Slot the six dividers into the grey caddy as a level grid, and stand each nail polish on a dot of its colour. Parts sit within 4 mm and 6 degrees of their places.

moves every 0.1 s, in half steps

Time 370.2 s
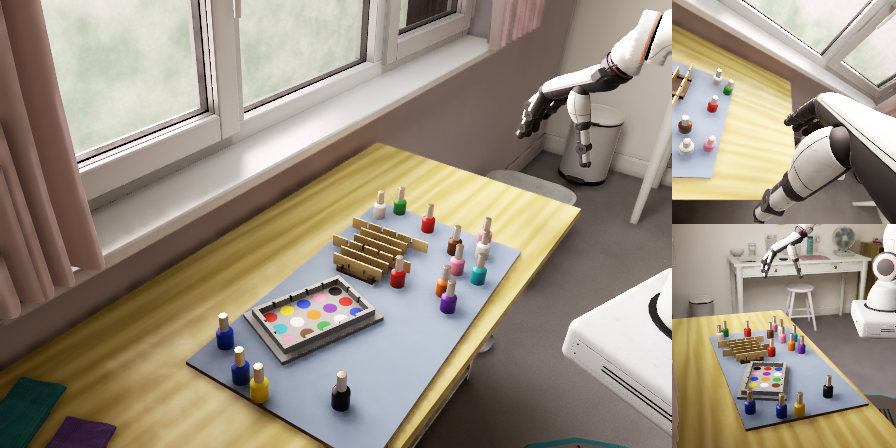C533 R621637544501600500445500583136t521485675i530648677m506649678r482650673l460647646e656530426

hold
hold
Ri501500500m501500500r500485502l500497502
Ri503500500m502500500r501441491l502469509
Ri503500500m503500500r502417458l509424494
Rr503431425l510415454
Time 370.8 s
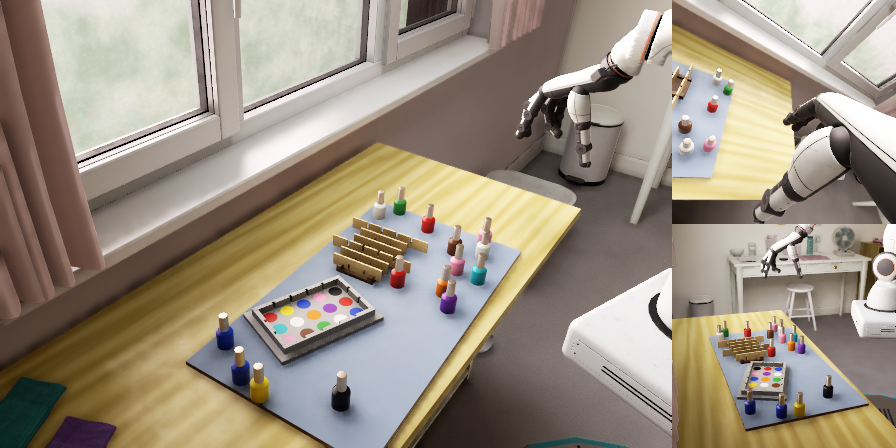C533 R621637544501600500445500583136t521485675i533648677m508649678r484572645l466586649e656530426

Rr502470435l506447436
Rr501494467l501487452
Rr501500492l500501479
Ri501498501r501500497l501501493
R494500498500496500500t500506501i501491501m500494500l501500496
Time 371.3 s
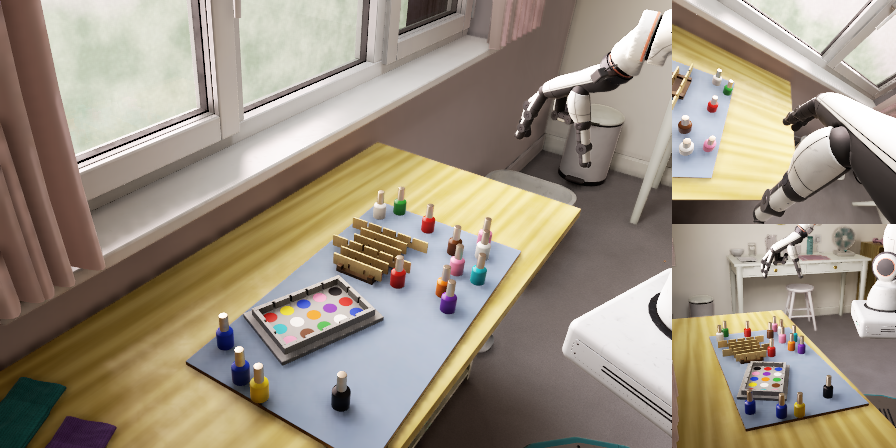C533 R621637544501600500444500583136t521484675i534647678m509649678r486557595l470555587e656530426

R482498497500490500500t500511502i500486501m500488500
R465498493500482500500t500512501i500488500m500488500
R447500490500472500500t500512500i500490499m500488500
R435502486500468500500t500510500i500489500m500488500
R430498487499464502500t500511500i500488500m500488500
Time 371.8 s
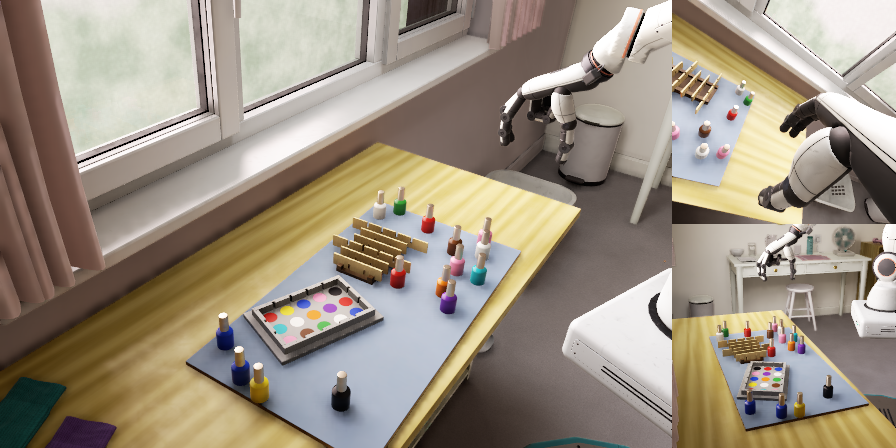C533 R608637542502600500427501568103t521503677i533626678m509629678r486557594l470555585e655529430

R428498486499462502500t500512500i500487500m500488500
R430498487500464503500t500510500i500488500m500488500
R428498486500464503500t500510500i500488500m500488500
R428498486498462503500t500510500i500488500m500488500
R428498486498462503500t500510500i500488500m500488500
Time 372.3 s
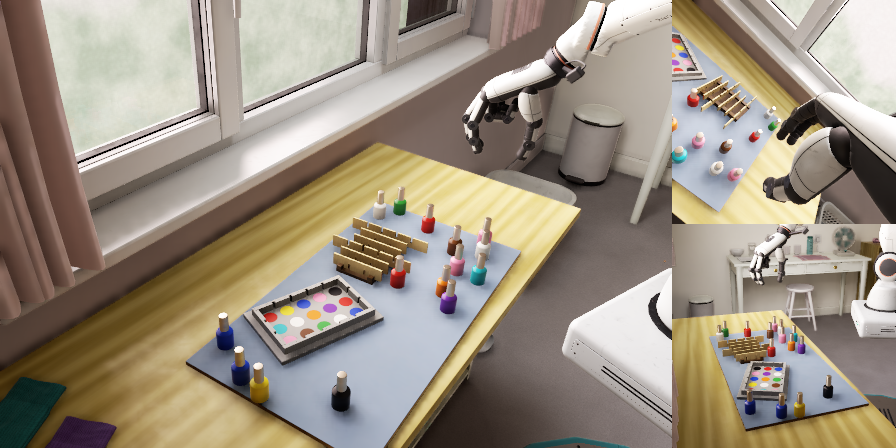C533 R589637538502600500408502539066t521520677i534606678m509609678r486557594l470555585e652530440

R428500486499464502500t500510500i500488500m500488500
R430498487500464503500t500510500i500488500m500488500
R430498487500464503500t500510500i500488500m500488500
R430498487498464503500t500511500i500487500m500488500
R428498486498462503500t500511500i500494500m500488500
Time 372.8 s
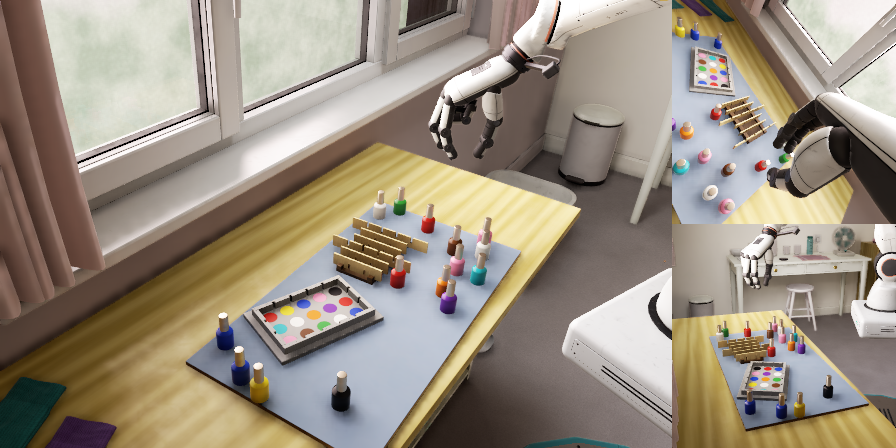C533 R569637535502600500400502505031t522536677i534586678m509590678r486557594l470555585e645532451

R430498487499462502500t500512500i500495500m500494500
R430500487500464503500t500512500m500495500
R430500487500464503500t500504499i500495499m500497499l500501499
R431498485499464502500t501514495i499491497m500491496r500501497l501501497
R431498485499464502500t500501500i500499500m500499500r499500500l501500500
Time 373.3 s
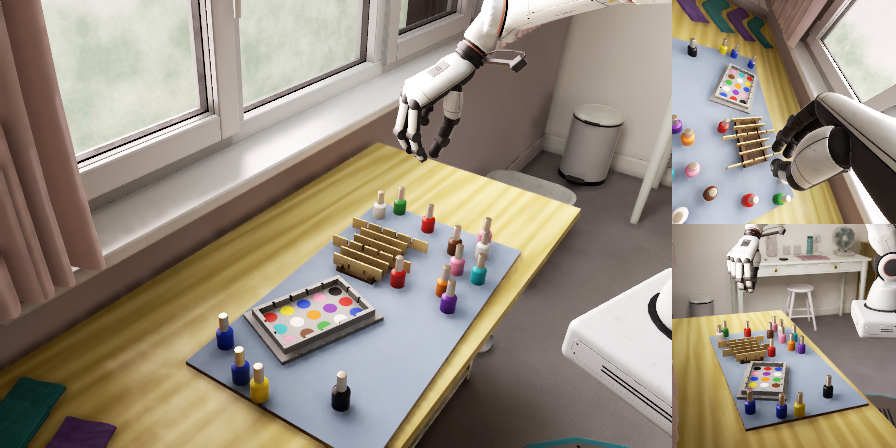C533 R549638531502600501405502470004t522553674i533578676m509579676r486557592l470556583e634537463

R430500487499464502500t500509498i499498499m500497499r500500499l501500499
R430502487499464502500t501515496i499495498m500495498r500500496l500500497
R431502485499464502500t499498501i500503501m500502501r500500501l500500501
R431502485499464502500t499492503
R430504487499464502500
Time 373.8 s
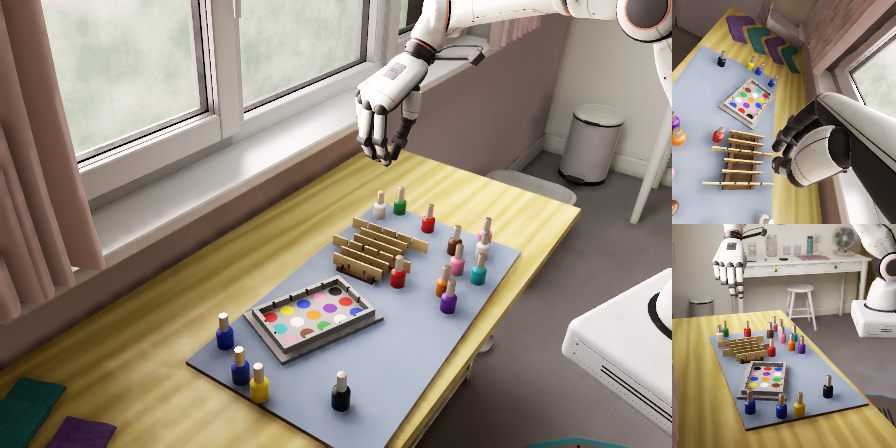C533 R530639528501600500421501439008t521552676i533581678m509581678r486557593l470555585e619548474

R430506487499464502500
R430508487499464502500
R436510489499466502500
R444514490499470502500
R460518493500478503500
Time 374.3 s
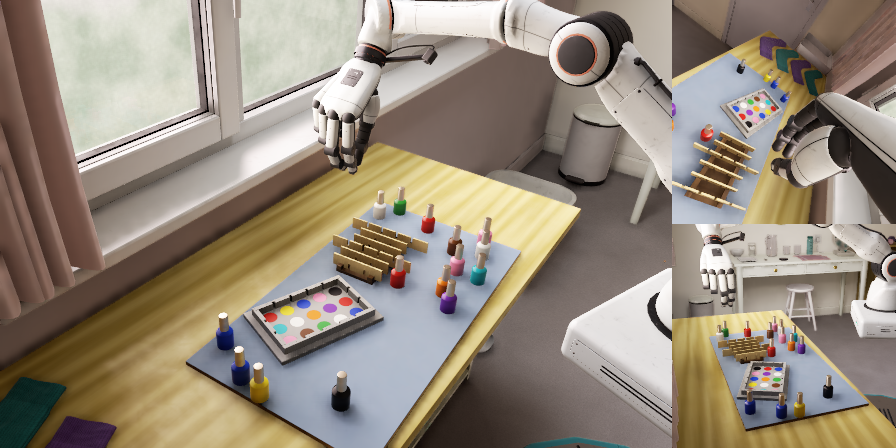C533 R512642525501600500444500417010t521551677i533582678m509582678r486557594l470555585e602568483

R475518493502488501500
R490512497500494500500
hold
hold
hold
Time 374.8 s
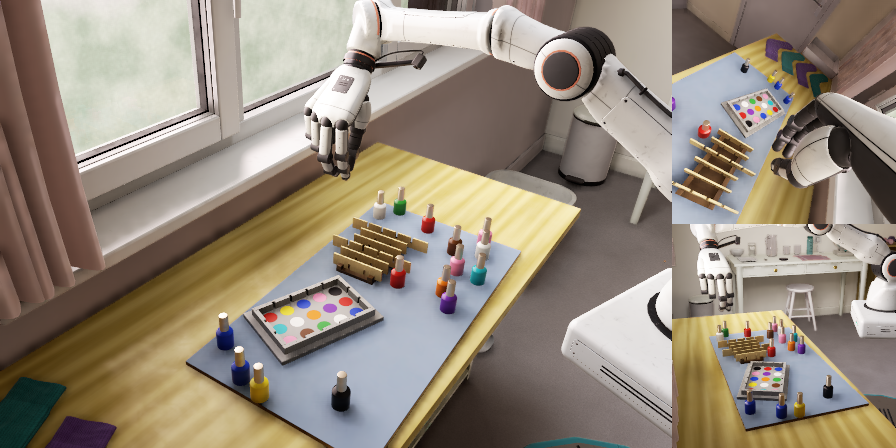C533 R509645524501600500448501415010t521551677i533582678m509582678r486557594l470555585e598575485

hold
hold
hold
R503496500
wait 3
R504502498
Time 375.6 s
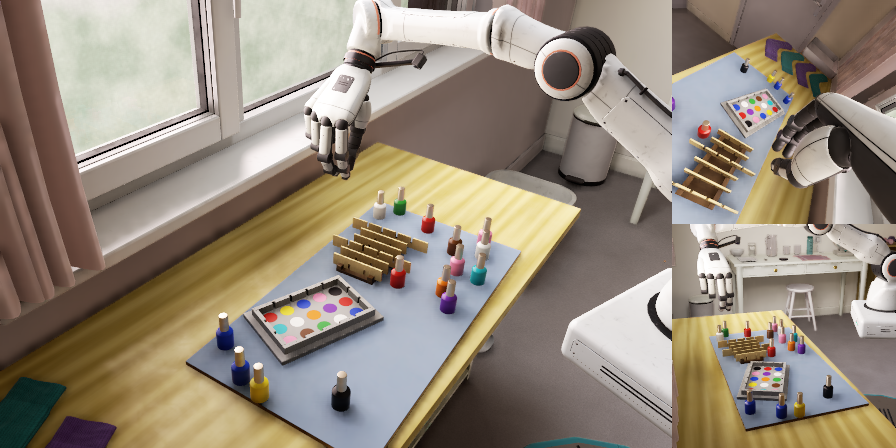C533 R509645524501600500448501415010t521551677i533582678m509582678r486557594l470555585e598575485

R504512498e500514500
R503526500e500532500
R503540500e500542500
R503548500e500542500
R503544500e500540500
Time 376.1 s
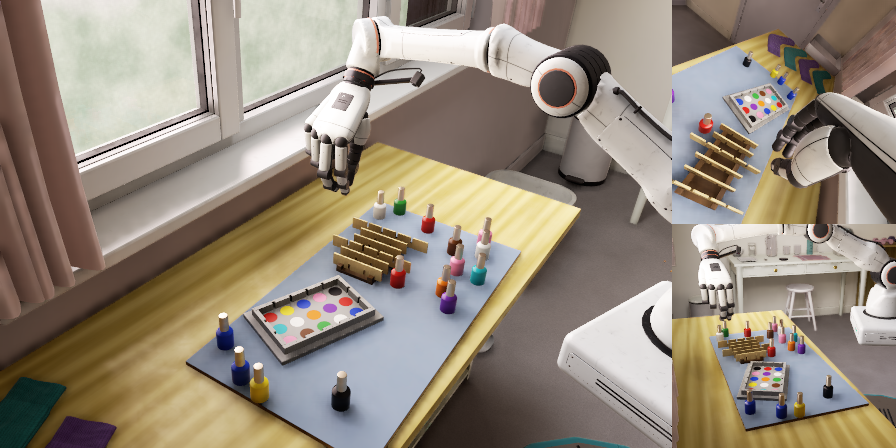C533 R509655524501600500447501415010t521551677i533582678m509582678r486557594l470555585e598582485

R503536500e500538500
R503530500e500536500
R503530500e500536500
R503532500e500538500
R503534500e500540500
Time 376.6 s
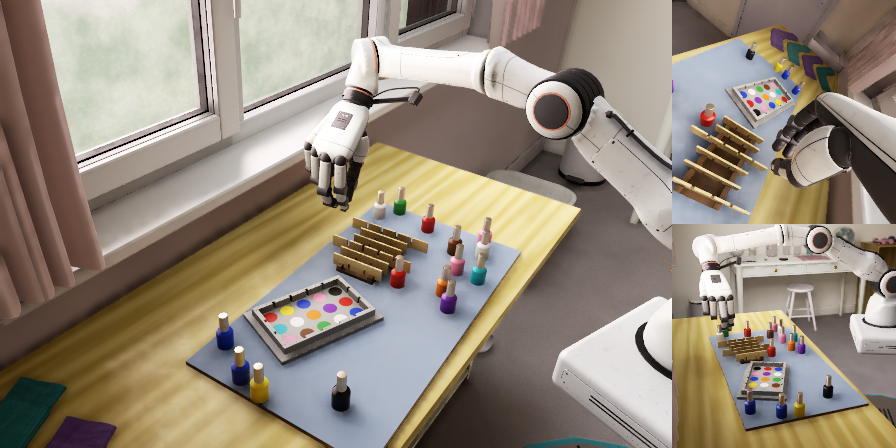C533 R509664524501600500447501415010t521551677i533582678m509582678r486557594l470555585e598592485

R503534500e500540500
R503534500e500538500
R503532500e500538500
R503532500e500538500
R503528500e500538500
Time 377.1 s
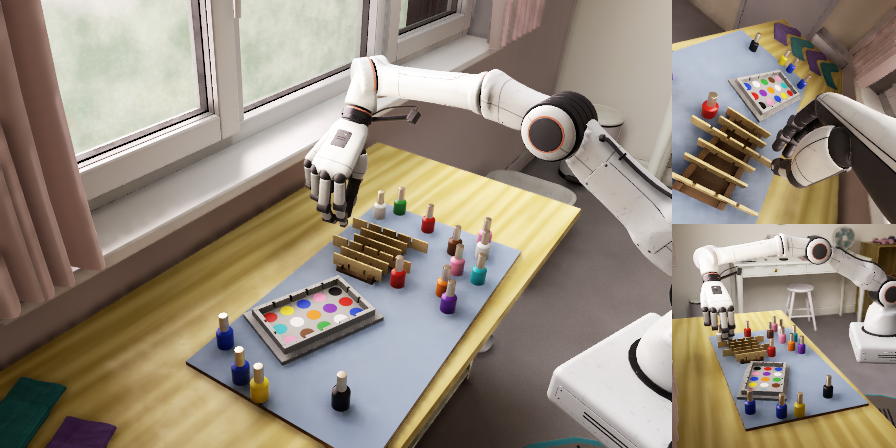C533 R509674524501600500448501415010t521551677i533582678m509582678r486557594l470555585e598602485

R503516500e500532500
Re501518498
hold
hold
hold
hold
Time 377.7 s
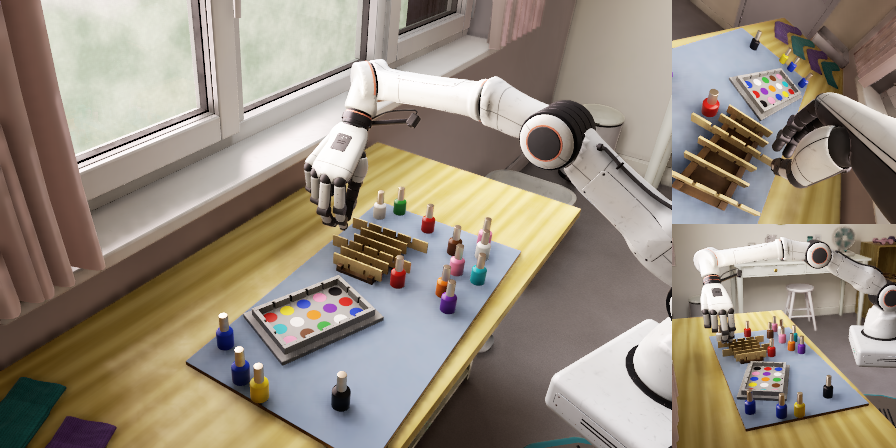C533 R509675524501600500447501415010t521551677i533582678m509582678r486557594l470555585e598605485

R501512496
R499526494500500503500
R499532494
R501528498
R503526500
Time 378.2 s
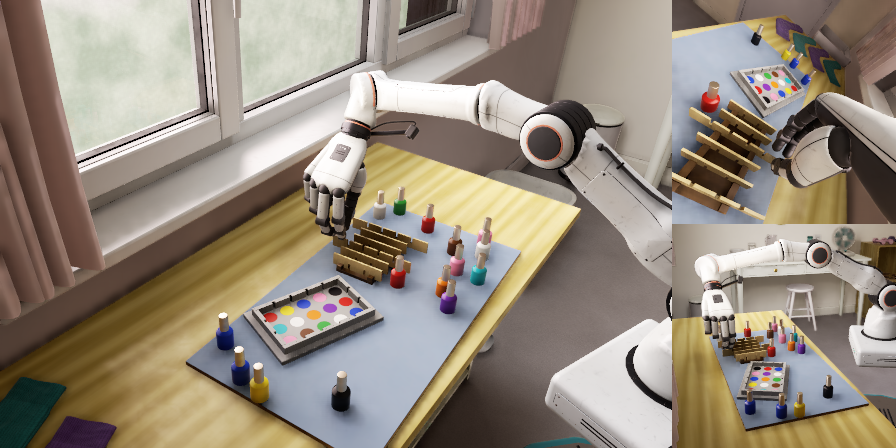C533 R509682523500600500447500415010t521551677i533582678m509582678r486557594l470555585e598605484

R503524500
R503516500
R501510498
hold
hold
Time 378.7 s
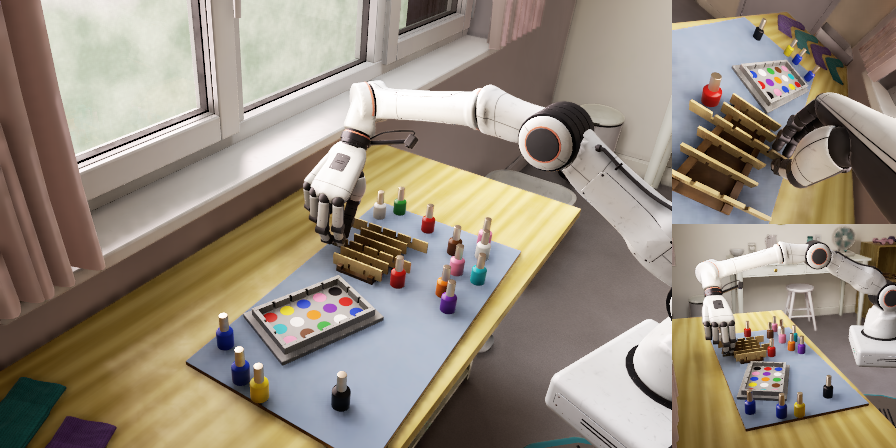C533 R509686523500600500447500415010t521551677i533582678m509582678r486557594l470555585e597606485

hold
Rt500503500i500497500m500498500
Rt500505500i500495500m500495500
Rt500505500i500494500
Rt500505500i500494500m500495500
Rt500501500i500499500m501500500
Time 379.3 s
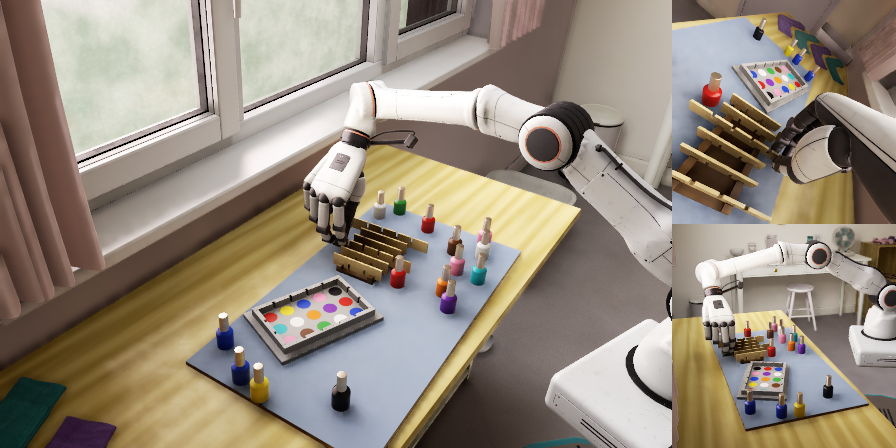C533 R509686523500600500447500415001t521555677i534577679m509578678r486557594l470555585e597606485

Rt501508497i499496498m500497498r500500499l500500498
Rt502515494i498493496m499494496r500500496l501500496
Rt502520493i498490496m499491496
Rr500500496l501501496
Rr500500496l501501496
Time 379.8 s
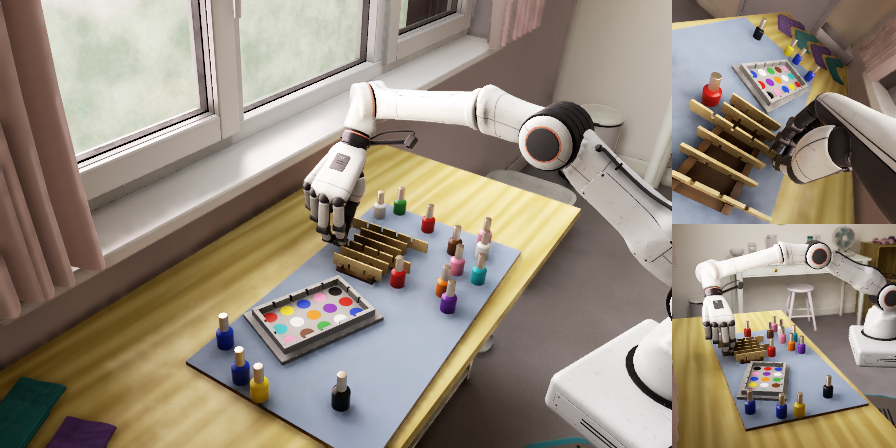C533 R509686523500600500447500415000t521557676i534577678m509577678r486557590l470556581e597606485

Ri498490496r500500496
Rr500501496l500501497
Rr500501496l500501497
hold
Rr499501496l500501497
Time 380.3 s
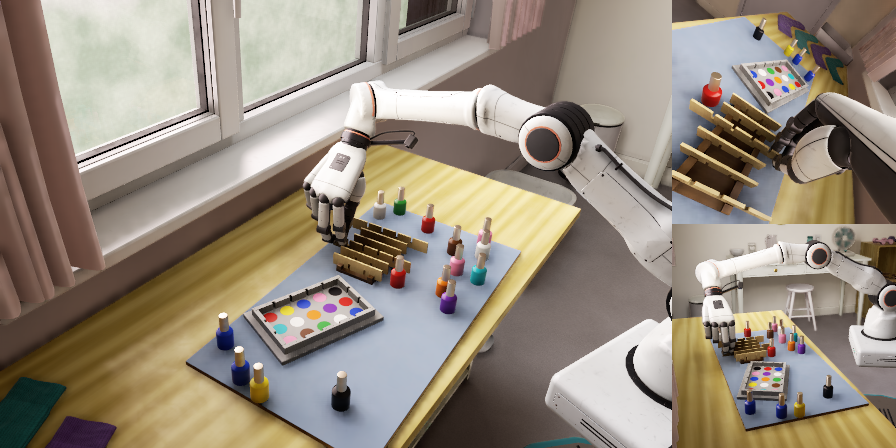C533 R509686523500600500447500415000t521557676i534577678m509577678r486558583l470558575e597606485

hold
R503494500
R503480500r500502499l500501499
R503458500
R502430497500502500500
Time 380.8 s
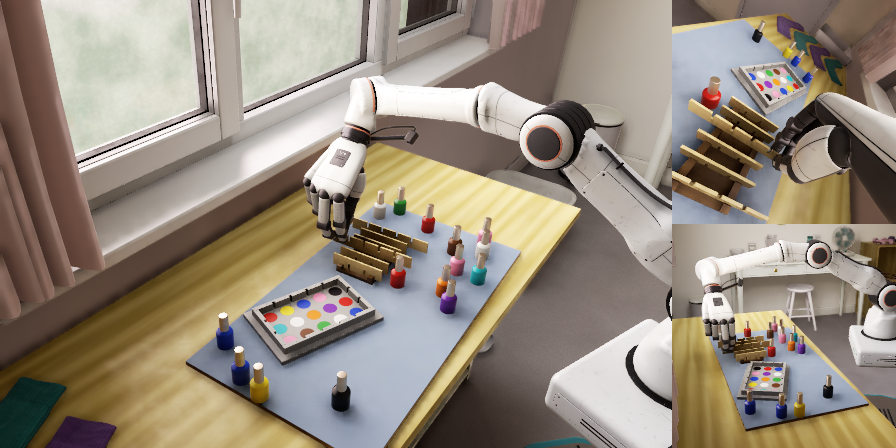C533 R509682523500600500447500415000t521557676i534576678m509577678r486559580l469559573e598605484

R503410492500506500500m499491495r499502499
R506408482500518500500
R506424472500530500500
R508452466500536500500
R508480466500536500500
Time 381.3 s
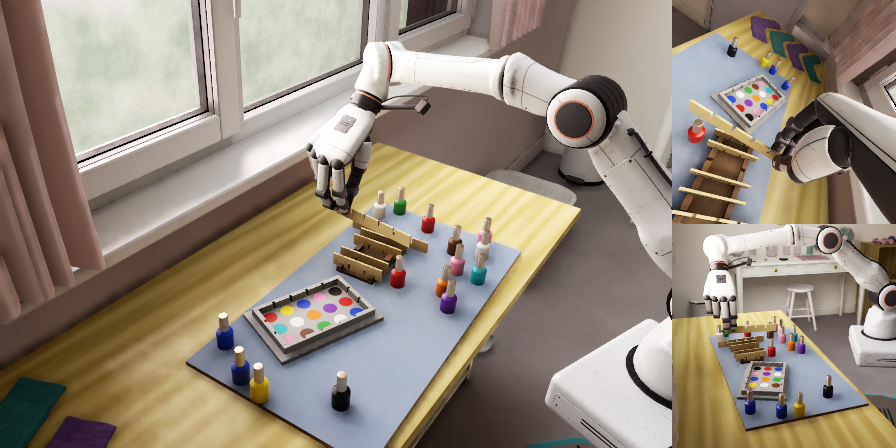C533 R509662518500600501431500427000t521557676i534577678m509577677r485561580l469559573e606590476

R508494466500536503500
R505496466500538503500
R507496465500538503500
R507498465500538503500
R508498466503538502500
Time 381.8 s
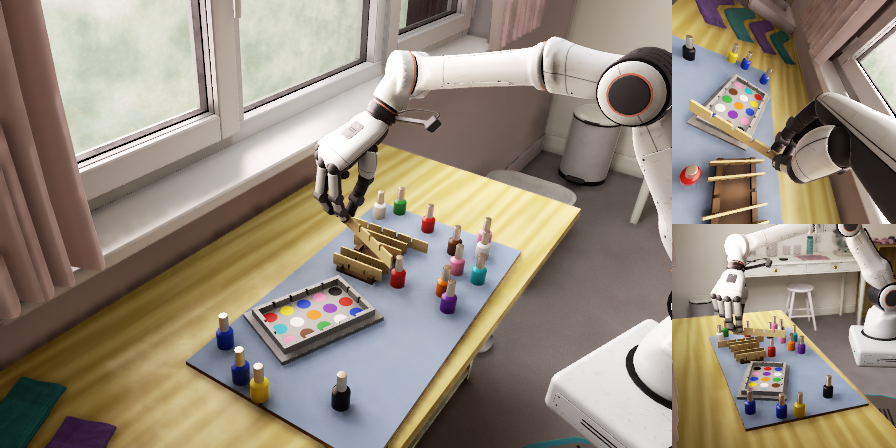C533 R510662509499600500410500456000t521557676i534576678m509577677r485561580l469559573e617575463

R508498466503538502500
R508498466500536503500
R508498466500536503500
R507496465500536503500
R507496465502538501500
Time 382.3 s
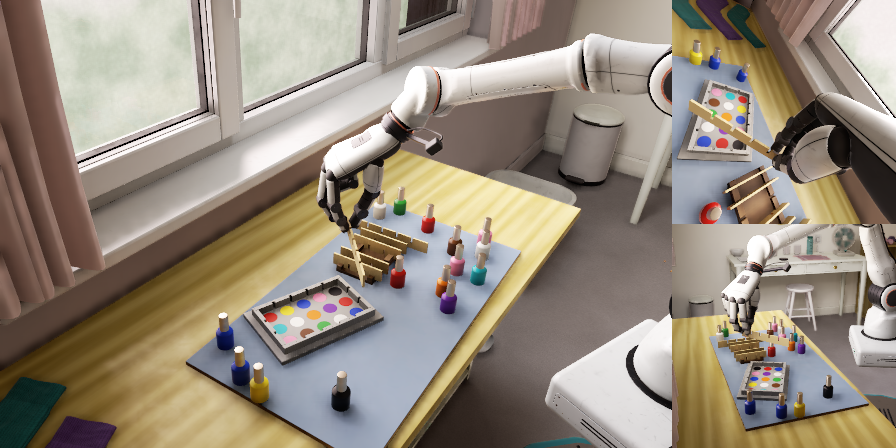C533 R512662500498600501401498490000t521557676i534576678m509577677r485561580l469559573e627567451

R508498466502538501500
R508498466502536501500
R507500468502536501500
R507500468502536501500
R506502469500534503500
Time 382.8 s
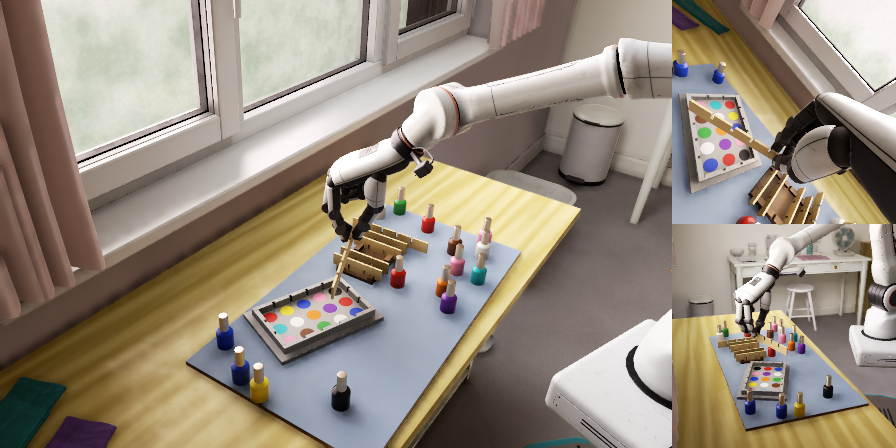C533 R513662491498600503403497525000t521557676i534576678m509577677r485561580l469559573e635563442

R505502471499532502500
R506504472500532500500
R506504472500532500500
R506506472500532503500
R506508469499534502500
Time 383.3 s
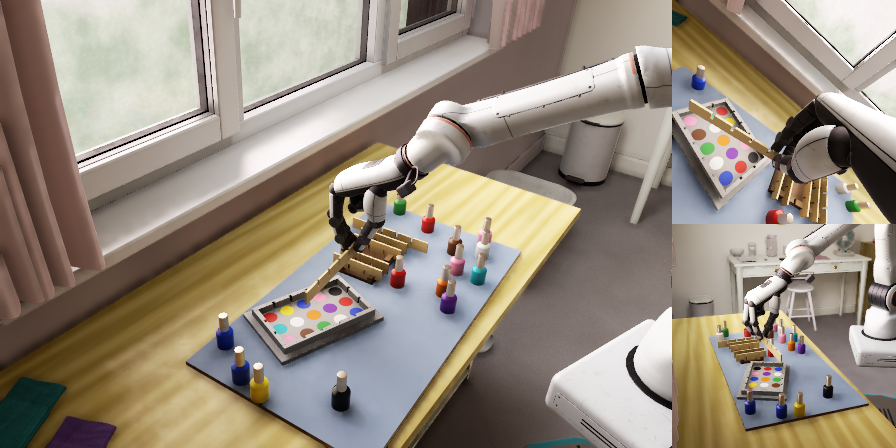C533 R514663483496600503415495552000t521557676i534576678m509577677r485561580l469559573e639562437

R507512468500536500500
R506518469500538500500
R506526469499538502500
R506536472499534502500
R505542476502528501500
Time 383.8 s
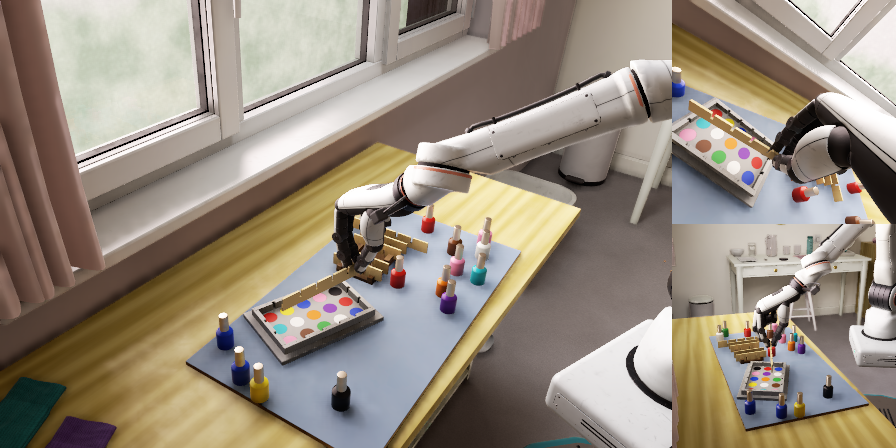C533 R515669475496600504437494577000t521557676i534576678m509577677r485561580l469559573e636562435

R504542485500518500500
R502532494500508500500
R503518500
hold
hold
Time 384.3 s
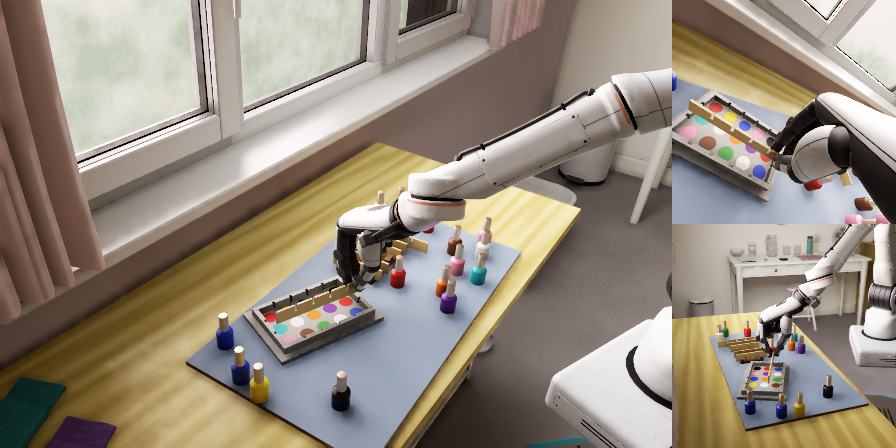C533 R515677473496600505444494582000t521557676i534576678m509577677r485561580l469559573e631564435

hold
R500500500500500497500
R496504499499498492500
R494508498498498489500
R498508499
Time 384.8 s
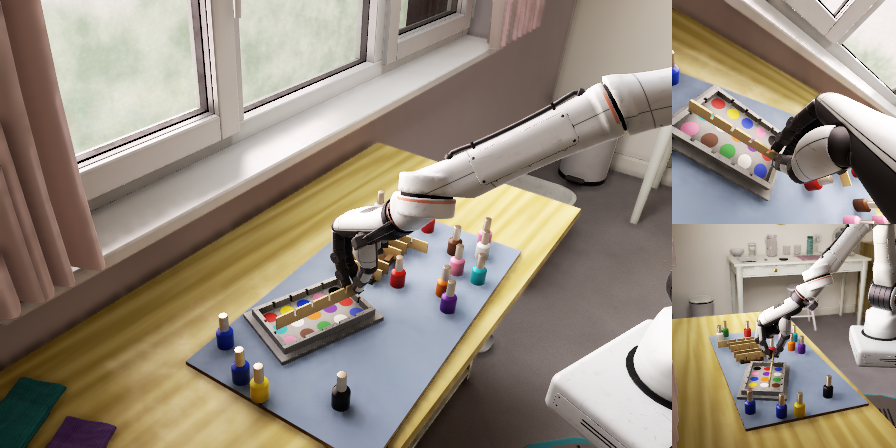C533 R514678472502600504443498582000t521557676i534576678m509577677r485561580l469559573e628564435

R501506498501502498500
R503506500
R500508500500502500500
R498508499
R498508499499500502500t503518493i497489496m500492496
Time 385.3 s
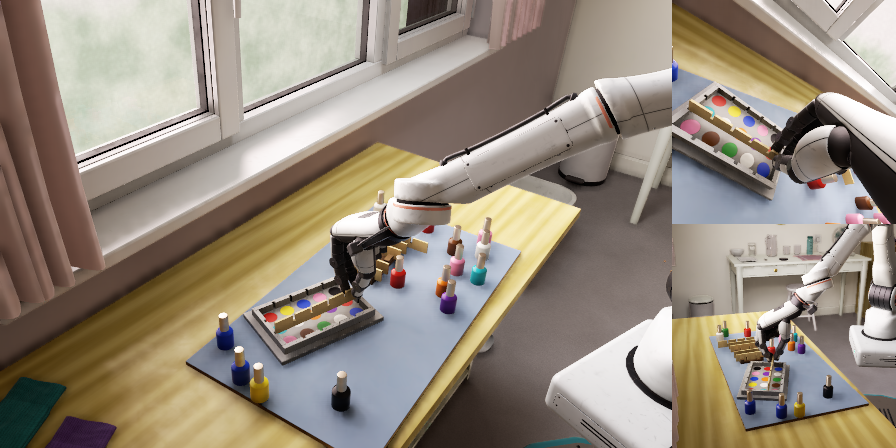C533 R514681472502600504444498583000t521557676i534576678m509577677r485561580l469559573e626565435

R501506498
R503508500499500502500
R503508500
R503510502499500502500
R503508502
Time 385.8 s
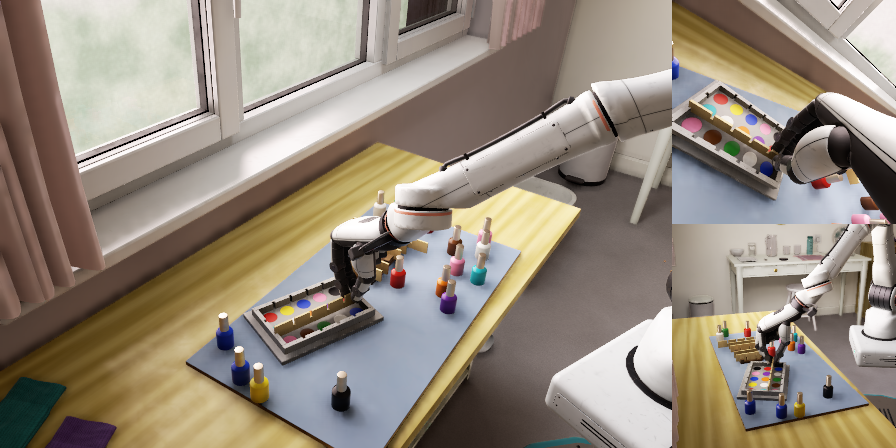C533 R514683472501600503444498583000t522557676i533576678m509577677r485561580l469559573e625566435

R504506501
R503502500500500503500
hold
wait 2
Rt502510497i499494498m499496498
Rt500501500i500499500m500499500
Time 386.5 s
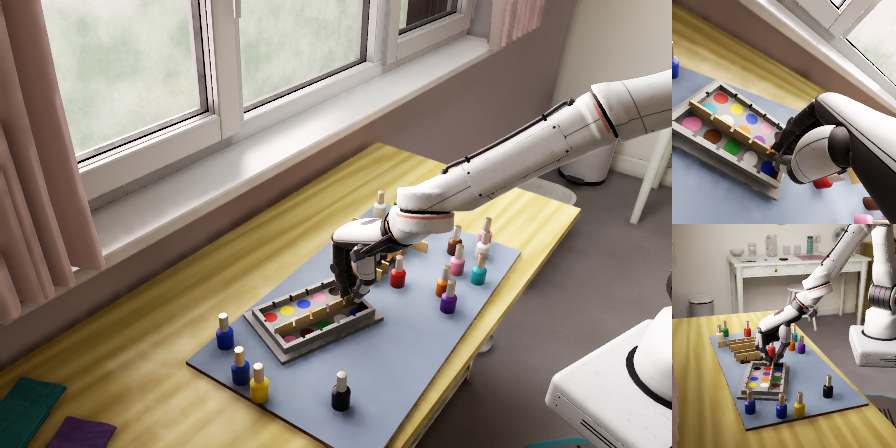C533 R514684472500600503444497583000t522556676i534577678m509577677r485561580l469559573e625565435

Rt500499500i500501500m500501500
Rt500499500i500502500m500502500
Rt500499499m500502499
Rt500498500i500503500m500503500
Rt500497500
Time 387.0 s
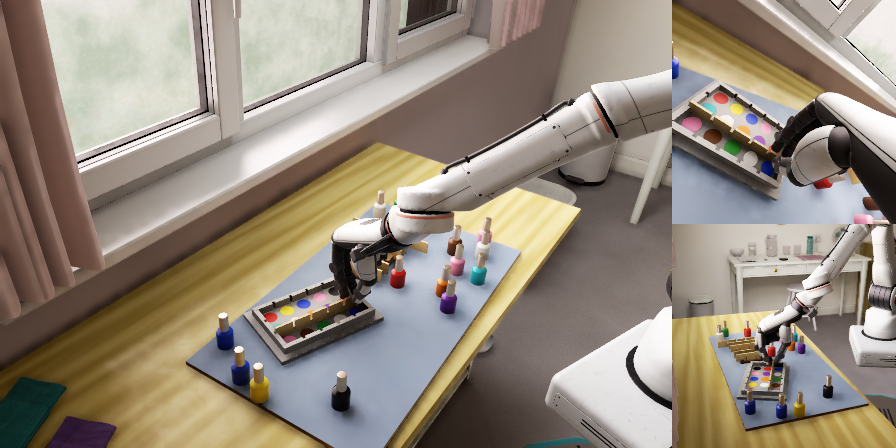C533 R514684472500600503444497583005t521554676i534580678m509581677r485561580l469559573e625565435

Ri500503500r500499502l500499502
Rt500498500m500501500r501496505l501497504
Rm500501500r500497509l501497508
R503490500t500499500r500500506l501499505
R503474500r500500504l501500503
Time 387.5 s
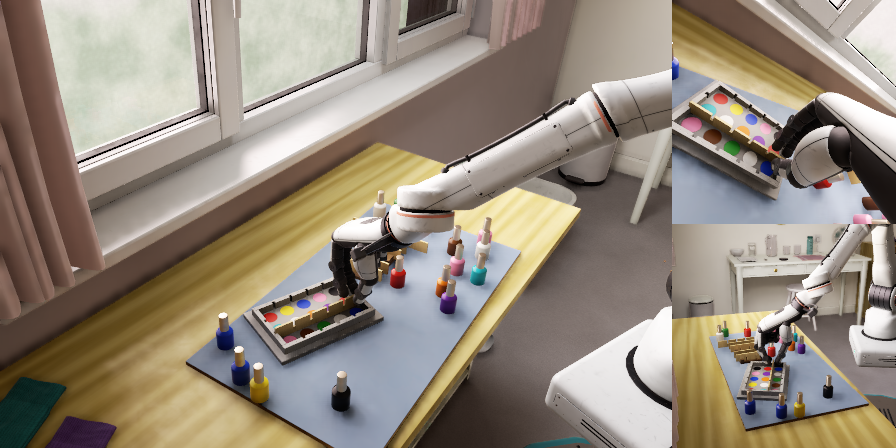C533 R514683472500600503444497583010t521551676i534582678m509582678r486558588l469557580e625565435

R502462507500494500500r500500503l501500502
R505466524498480499500l500500502
R505476539498468499500r500500503l500500502
R506486545498464499500r500500503l500500502
R506492545498464499500l501500502
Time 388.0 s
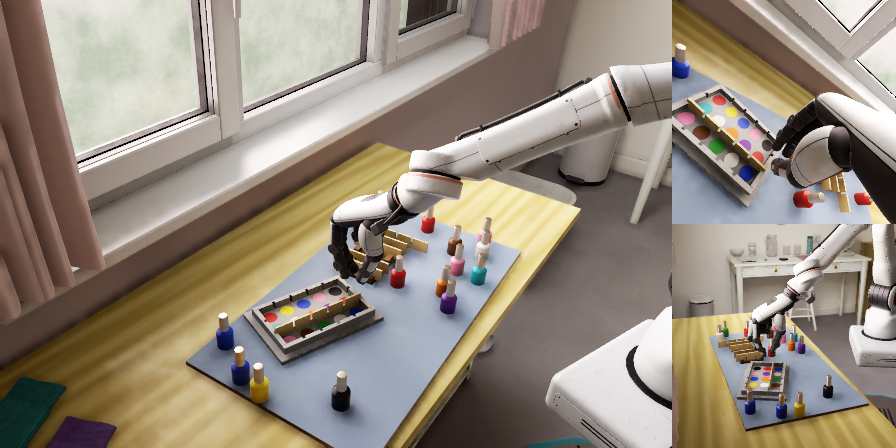C533 R515677480501600503426499567010t521551676i534582678m509582678r486558593l469556583e632564437

R506494542500466500500r500499502
R504494541500468500500l501499501
R505494536499472502500
R505496534499474502500
R505496529500476500500
